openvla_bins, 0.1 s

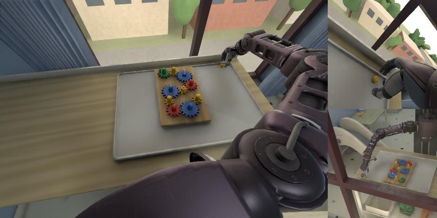R 338 -261 679, 1 52 86, -1 -86 52, 43, tips 13 12 104, 20 67 105, 5 67 105, -8 34 56, -18 32 50. Base. Camera 495, 0 -52 -86

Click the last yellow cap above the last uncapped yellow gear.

128 129 131 128 128 128 133 128 128 128 128 128 128 128 128 128 128 128 128 128 128 128 128 128 128
